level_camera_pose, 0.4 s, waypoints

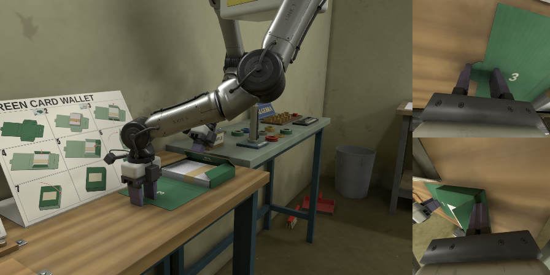R -34 324 1114, -32 83 -46, 47 56 68, 0. L -162 350 809, 2 100 3, 57 -3 82, 38. Base. Camera 363, 0 23 97, 100 -1 0
R492581529468583454547556568000 L460588452502600503557497582038 B500500500

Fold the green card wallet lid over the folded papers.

R492582528469584455548554569000 L460588453496600494557508582034
